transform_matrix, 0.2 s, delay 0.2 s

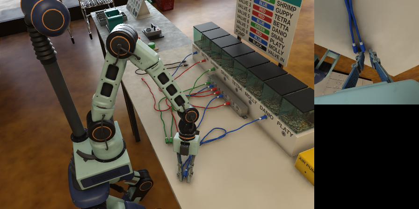R 295 -205 24, -20 -28 -94, 82 -58 0, 19. Base. Camera 75 -794 929, 18 75 -63, 94 -32 -10
matrix: 0.541 0.818 -0.197 0.295 0.769 -0.575 -0.279 -0.205 -0.342 0.000 -0.940 0.024; gripper: 0.019
base: 0.000 0.000 0.000

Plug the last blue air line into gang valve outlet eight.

matrix: 0.523 0.831 -0.189 0.299 0.781 -0.556 -0.285 -0.197 -0.342 0.001 -0.940 0.025
